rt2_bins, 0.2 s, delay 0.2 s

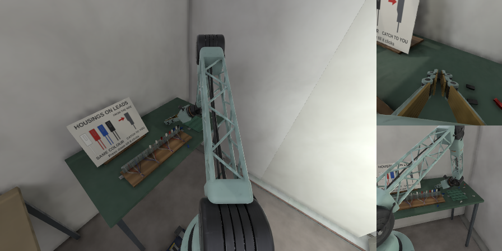R 807 -498 28, 75 33 -57, 40 -91 0, 10. Camera 35 145 820, 49 -58 -65, -76 -64 0

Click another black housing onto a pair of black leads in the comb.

0 125 135 145 130 143 129 255
